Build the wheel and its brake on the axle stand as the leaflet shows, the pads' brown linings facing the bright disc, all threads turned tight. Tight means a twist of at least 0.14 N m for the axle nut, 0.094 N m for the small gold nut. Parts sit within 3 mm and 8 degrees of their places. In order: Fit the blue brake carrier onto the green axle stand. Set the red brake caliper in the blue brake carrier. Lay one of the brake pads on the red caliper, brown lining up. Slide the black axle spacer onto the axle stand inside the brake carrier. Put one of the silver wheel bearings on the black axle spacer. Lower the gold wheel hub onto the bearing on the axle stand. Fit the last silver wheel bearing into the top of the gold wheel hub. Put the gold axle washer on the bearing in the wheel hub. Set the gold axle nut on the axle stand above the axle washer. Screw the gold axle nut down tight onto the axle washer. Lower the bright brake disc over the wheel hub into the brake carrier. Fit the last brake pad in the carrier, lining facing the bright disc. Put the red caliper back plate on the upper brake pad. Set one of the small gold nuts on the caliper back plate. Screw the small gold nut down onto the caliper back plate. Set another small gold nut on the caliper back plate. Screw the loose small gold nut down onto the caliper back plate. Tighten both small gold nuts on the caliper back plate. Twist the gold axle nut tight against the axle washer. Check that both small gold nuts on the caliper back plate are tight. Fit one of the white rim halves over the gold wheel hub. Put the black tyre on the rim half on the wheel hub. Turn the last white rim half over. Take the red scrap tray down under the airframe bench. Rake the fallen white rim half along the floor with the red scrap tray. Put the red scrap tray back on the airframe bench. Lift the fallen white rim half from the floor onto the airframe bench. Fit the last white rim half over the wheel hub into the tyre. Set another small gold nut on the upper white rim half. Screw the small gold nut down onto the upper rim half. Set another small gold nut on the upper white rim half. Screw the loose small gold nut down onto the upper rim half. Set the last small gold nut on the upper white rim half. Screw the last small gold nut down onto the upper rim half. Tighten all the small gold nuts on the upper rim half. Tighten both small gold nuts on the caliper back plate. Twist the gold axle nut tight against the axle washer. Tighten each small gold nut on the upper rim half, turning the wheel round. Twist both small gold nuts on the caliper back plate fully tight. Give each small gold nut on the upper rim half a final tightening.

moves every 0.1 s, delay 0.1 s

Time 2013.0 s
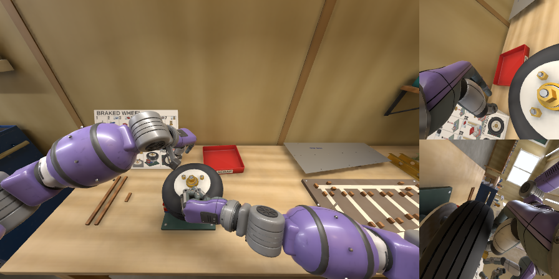C535 R487588317462524590408499461002t515534624i516557626m506544566r490541558e599572267 L478578349478592533435511425009t515470625i515436625m506456574r490460566e407553284 E500534

R498500499500509500500
R498500499500510500500i502488496m500501498r500501499
R498499499500511500500
R498500499500510500500
R499500499500508500500
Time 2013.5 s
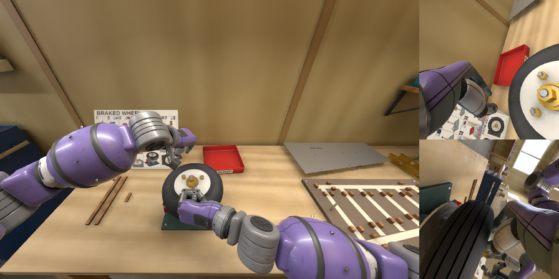C535 R487588316477524594403499476002t515533625i516556625m506545563r490542556e594580265 L478578349478592533435511425009t515470625i515436625m506456574r490460566e407553284 E500534

R500500499500506500500
R500499499500504500500
R500500499
hold
Rt503515495r500501500
